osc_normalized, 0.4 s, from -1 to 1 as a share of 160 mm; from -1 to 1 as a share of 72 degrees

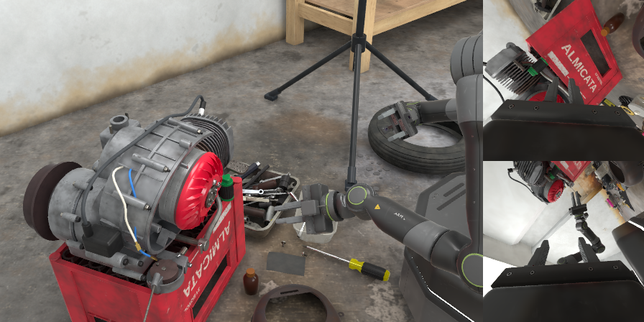R 456 -37 315, -21 95 23, -67 3 -74, 58. L 378 435 296, 77 48 -43, -63 41 -66, 19. Camera -332 1043 1117, 67 -47 -58, -60 -80 -4

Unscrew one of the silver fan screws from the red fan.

[0.000, 0.000, 0.000, 0.000, 0.000, 0.000, -0.06, 0.104, 0.387, 0.417, 0.048, -0.342, 0.029, 0.65]
